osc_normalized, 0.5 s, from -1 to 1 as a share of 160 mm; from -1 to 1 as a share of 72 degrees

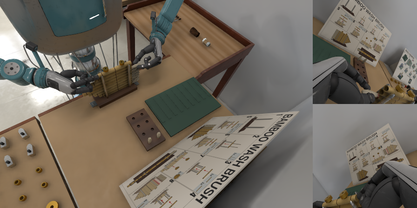R 341 -63 134, 9 97 -24, 99 -7 9, 0, tips 21 44 80, 17 47 124, 6 43 75. L 340 108 108, -1 -99 -17, -98 -2 18, 0, tips 15 -36 124, 16 -58 125, 6 -45 63. Base. Camera 745 -163 586, -39 39 -84, 60 80 9

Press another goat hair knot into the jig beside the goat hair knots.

[-0.003, 0.025, 0.000, 0.000, 0.000, 0.000, 1.00, 0.000, 0.000, 0.000, -0.002, 0.007, 0.004, 0.000, 0.000, 0.000, -0.001, -0.086, -0.002, 0.000, 0.000, 0.000, 1.00, 0.002, -0.009, -0.007, 0.002, 0.011, -0.005, 0.000, 0.000, 0.000, 0.000, 0.000, 0.000]
